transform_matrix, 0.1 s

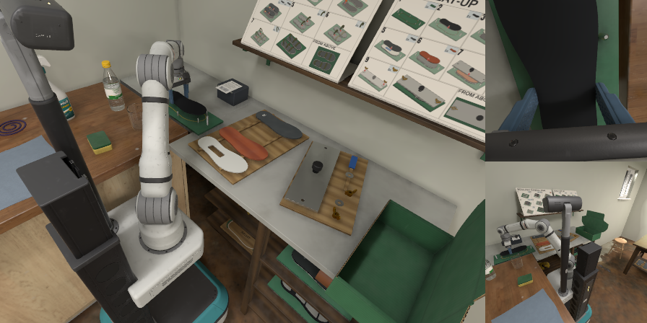R 469 423 57, 1 -1 -100, -100 6 -1, 70. Base. Camera -182 -516 711, 57 46 -68, 68 -73 8
matrix: -0.060 -0.998 0.009 0.469 -0.998 0.060 -0.005 0.423 0.005 -0.009 -1.000 0.057; gripper: 0.070
base: 0.000 0.000 0.000

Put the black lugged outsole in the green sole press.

matrix: -0.060 -0.998 0.006 0.465 -0.998 0.060 -0.007 0.422 0.007 -0.006 -1.000 0.045; gripper: 0.063
